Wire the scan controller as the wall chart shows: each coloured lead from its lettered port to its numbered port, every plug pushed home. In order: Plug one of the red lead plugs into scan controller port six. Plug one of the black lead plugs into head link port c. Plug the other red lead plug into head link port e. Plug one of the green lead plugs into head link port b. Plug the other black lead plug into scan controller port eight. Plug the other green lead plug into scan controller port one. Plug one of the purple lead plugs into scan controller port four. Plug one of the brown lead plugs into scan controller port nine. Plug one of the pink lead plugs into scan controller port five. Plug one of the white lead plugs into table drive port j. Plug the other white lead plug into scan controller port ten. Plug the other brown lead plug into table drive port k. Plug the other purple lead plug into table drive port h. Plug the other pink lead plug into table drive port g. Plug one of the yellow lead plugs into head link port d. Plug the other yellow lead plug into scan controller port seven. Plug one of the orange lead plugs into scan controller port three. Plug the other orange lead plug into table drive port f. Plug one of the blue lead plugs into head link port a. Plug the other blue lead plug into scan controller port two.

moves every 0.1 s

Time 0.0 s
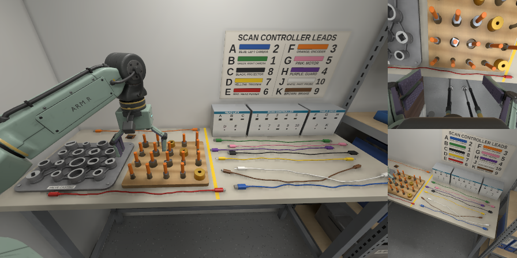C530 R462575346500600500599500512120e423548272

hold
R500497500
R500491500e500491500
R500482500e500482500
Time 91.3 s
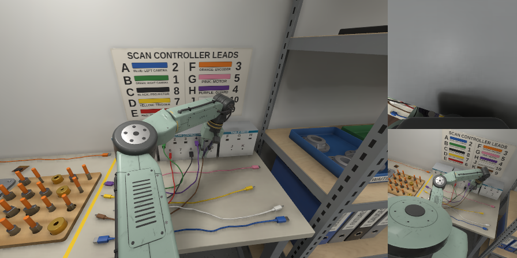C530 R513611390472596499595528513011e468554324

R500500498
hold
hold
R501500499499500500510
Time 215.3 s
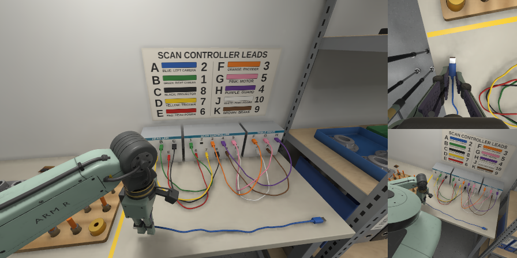C530 R470607310496600500511500599014e414561244

R489485542500531500500e504488527
R488486544500532500500e503496530
R488487543501532500500e503502531
R488488543501531500500e506492526
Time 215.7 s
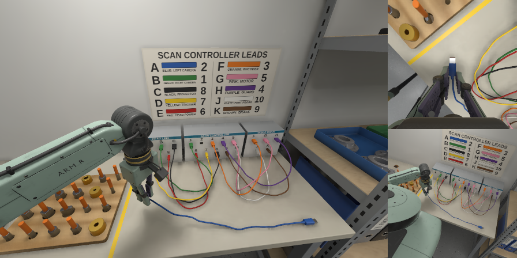C530 R466600328497600501554501584014e415559257

R489487543501532500500e508491527
R489487543501531501500e507499530
R488488544501532501500e507505533
R487488544501532500500e509502533
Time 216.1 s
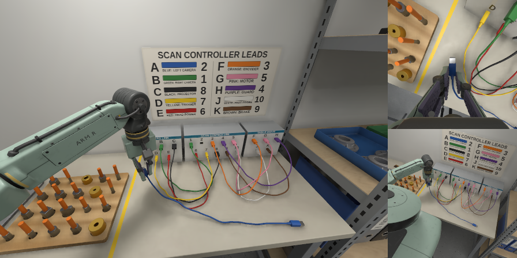C530 R461594347498600502586501551014e418557270

R489489542501530500500e512491527
R489489540501528501500e514489526
R491495536501519501500e512496524
R492501534501511501500
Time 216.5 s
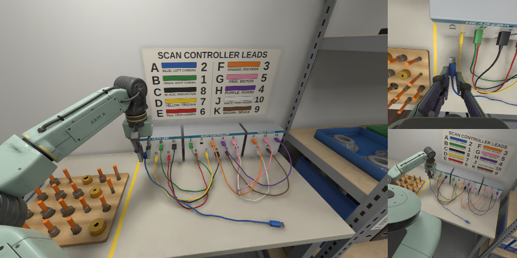C530 R456591363500600503599500515014e423555282

R494509529
R496514523
R497511513
R499505505
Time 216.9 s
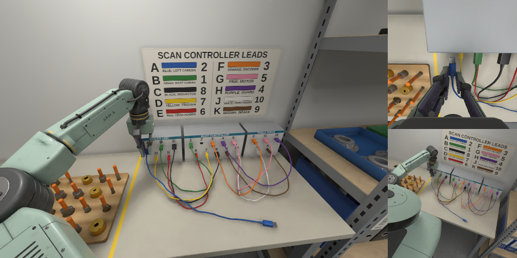C530 R454595373499600503599501511014e426558289

R499502501
hold
hold
hold
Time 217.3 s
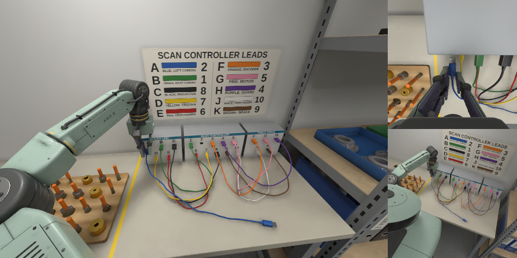C530 R454595373499600503599501511014e426558289

R500500502500499499500
R499500505501499499500
R499500507
R499499509
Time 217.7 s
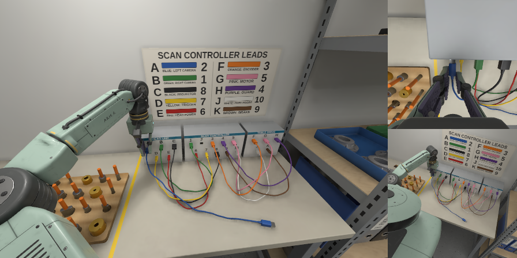C530 R454595375500600504599500512014e427559290

R499500510
R499500510
R499500511
R499500511e505497505
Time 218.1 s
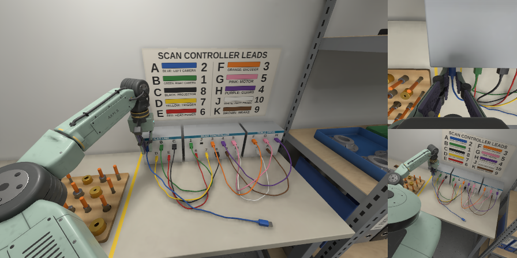C530 R453595379500600502599500512014e429559294

hold
hold
R501501501
R501501498
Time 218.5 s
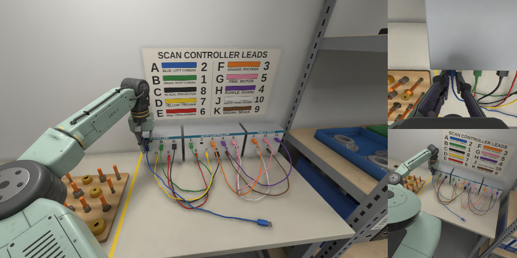C530 R453595379499600504599500513014e429558293

R501500497
hold
hold
R501500498499500499511
hold
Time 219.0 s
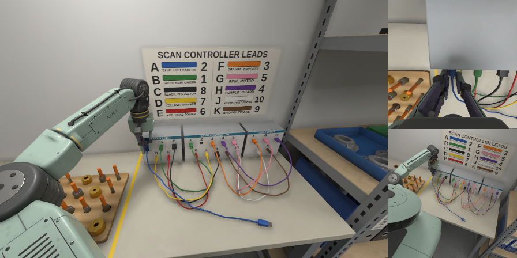C530 R453595379499600505599500513014e428558292

hold
hold
hold
hold
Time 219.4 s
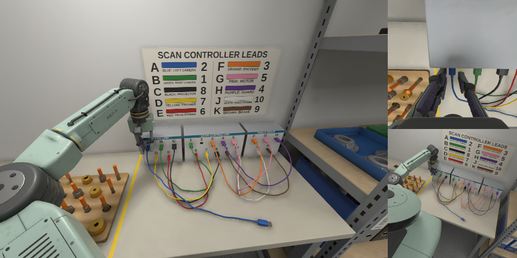C530 R453595378500600504599499513025e428558292

R500496499
R500489497
R506482491500502500507
R516476482500505500500
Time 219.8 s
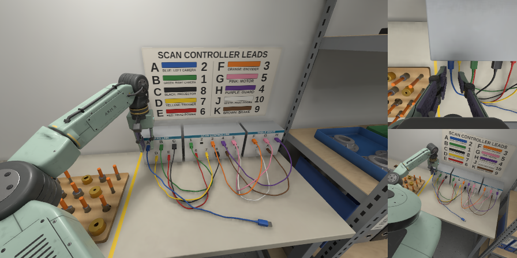C530 R455590375500600504599499511026e428556291

R529480476500512501500e499487490
R541491473500522500500e498494493
R550499471500529500500e498501497
R552502470500531500500e499505502
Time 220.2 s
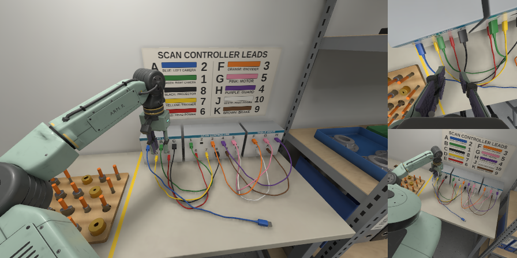C530 R473586364501600505597501477032e428554288

R552502470499531499500e502505507
R552502471499532499500e505504511
R553502470499532499500
R553501470499532500500
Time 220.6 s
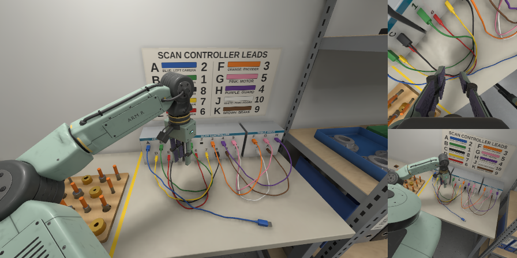C530 R495587351503600504577500436032e429556292

R552501471499531500500
R553502471499532499500e517502523
R553502470499532499500e521500525
R551501470500531500500e525499527
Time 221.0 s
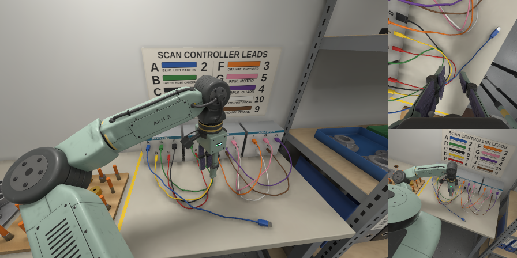C530 R517587339503600502541500409032e436556301

R553501470500532500500e529500530
R553502470499531499500e534499530
R553504470499531499500e538500530
R552507471500529499500e541500529
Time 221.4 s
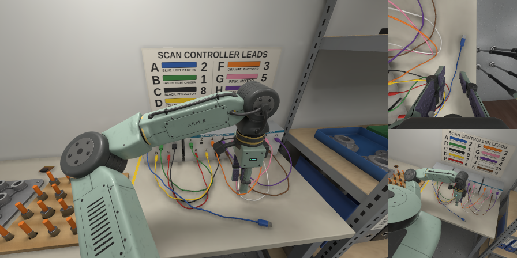C530 R540588326504600500495500400032e450555314

R546519474500522500500e537503525
R535535481499510500500e526510519
R522543488e514516513
R510538496e503518508
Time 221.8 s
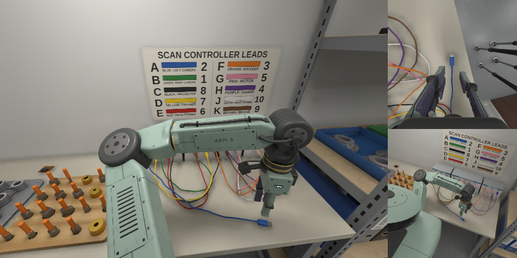C530 R553603319503600499481500402032e463558323

R502527500e497513503
R500513500
hold
R500501500
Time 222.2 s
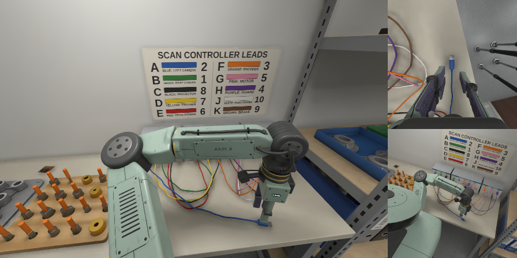C530 R553608319503600499481500402032e462562324

hold
hold
hold
R500508501500500499495
R499516501
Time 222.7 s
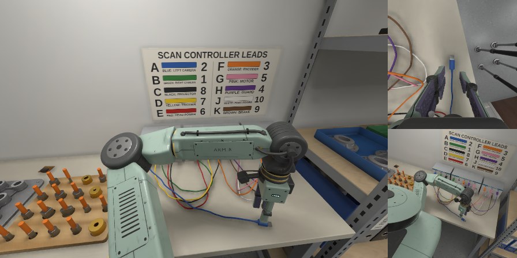C530 R553609319504600499482500402032e462563324

R499520501501500500500
R499520501
R500518500
R500515500
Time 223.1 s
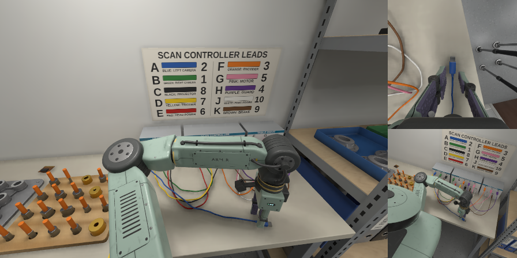C530 R553618319504600500482501402027e461567325

R501508500
hold
R500500500
R499500500500500500473
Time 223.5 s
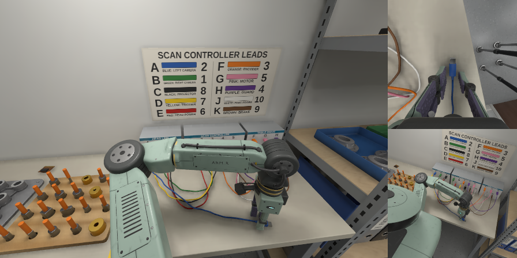C530 R553620319504600500482501402027e461568325

hold
hold
hold
hold
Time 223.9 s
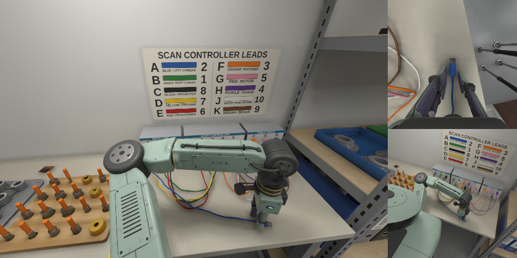C530 R553620319504600500482501402023e461568325

hold
hold
hold
hold
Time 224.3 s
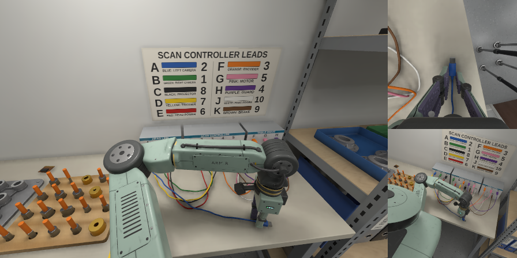C530 R553620319504600500482501402014e461568325

hold
hold
hold
R500492500e499492498
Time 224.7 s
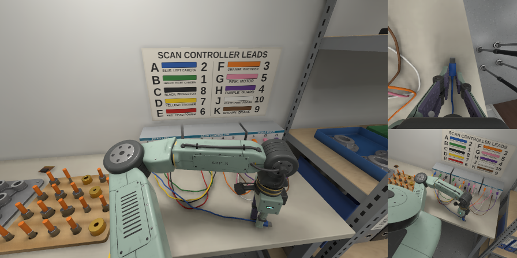C530 R553620319504600500482501402014e461568325

R499483500500498500500
R498473503500491500500
R495469507500482500500
R487473516499475500500
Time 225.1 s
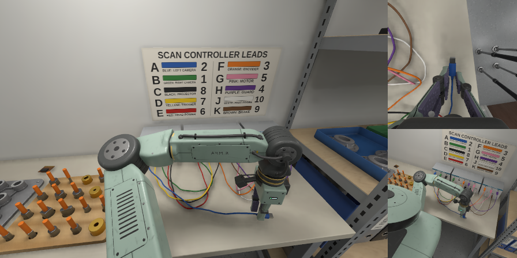C530 R552610321504600501495501400014e460562323

R480480526499470500500e482484485
R477486531500468500500e481486484
R476488533500468500500e483487484
R476489532500468500500
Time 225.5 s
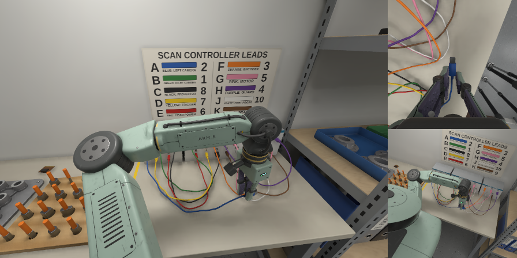C530 R543603333504600501539500408014e453556316

R476489534500467500500
R476489533500468501500
R476489532500469501500e493487489
R477489532501468500500e495486489
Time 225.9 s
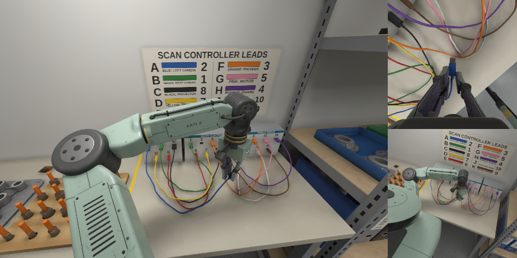C530 R532598347503600502577499437014e448552311

R477489533501468500500e497486490
R477489533500469500500
R476489533500468500500e500498499
R476489532501469500500e500505503
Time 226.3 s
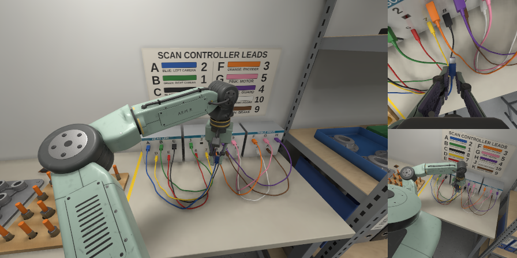C530 R522593361502600503598499479014e448548309

R478491531501471501500
R481496530500479501500
R485501528500489500500
R490509526501496500500
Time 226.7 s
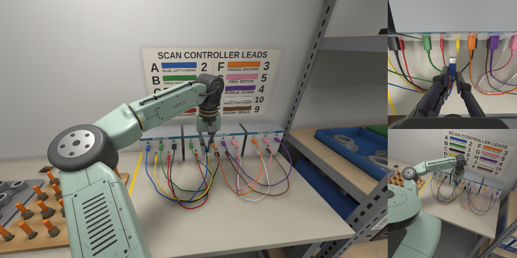C530 R514591374501600503599499511014e449550311

R494514522
R498511513
R499505505
hold
